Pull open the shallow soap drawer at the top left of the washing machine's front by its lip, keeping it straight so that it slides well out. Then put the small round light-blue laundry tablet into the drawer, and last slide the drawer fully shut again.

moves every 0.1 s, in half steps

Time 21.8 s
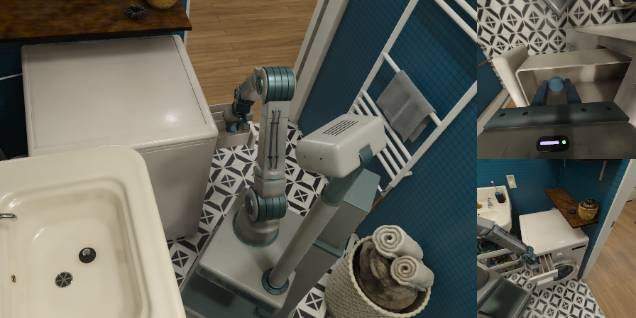C552 R548815523495599513406500466033e559688458

R500554498e498526546
R500542498e498520536
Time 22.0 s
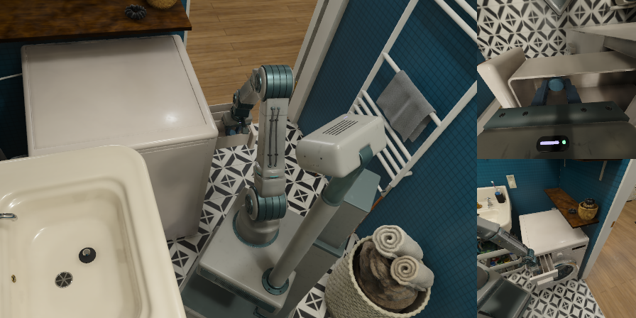C552 R548820523495599513406500466033e559691462

R500530498e500516528
R500524496e500514524
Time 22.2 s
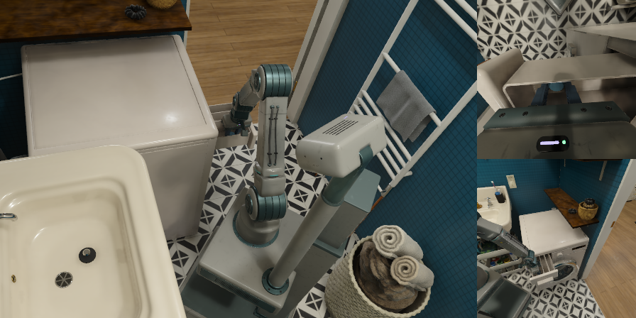C552 R548823523495599514406500466033e559692465

R498514496e500510516
Re502506510
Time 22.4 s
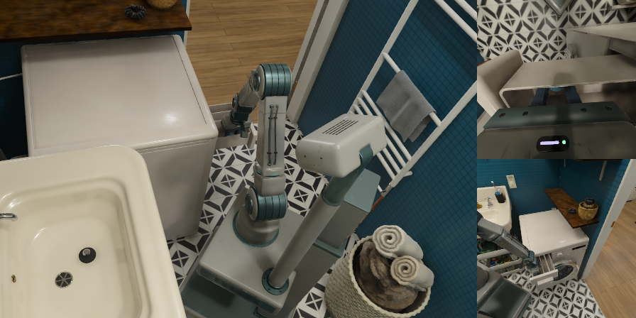C552 R548824523495599514406500466033e558693466

hold
hold
R500502498500500500517
